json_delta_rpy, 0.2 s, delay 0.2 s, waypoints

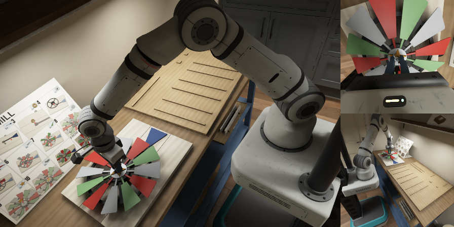R 456 430 80, 0 0 -100, 100 -5 0, 14. Base. Camera -30 615 744, 51 -50 -70, -78 -61 -13

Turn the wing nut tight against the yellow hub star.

{"arm": {"position": {"x": 0.5, "y": 1.1, "z": 0.6}, "rotation": {"roll": 0.0, "pitch": 0.0, "yaw": -0.8}, "grip": 0.00}}
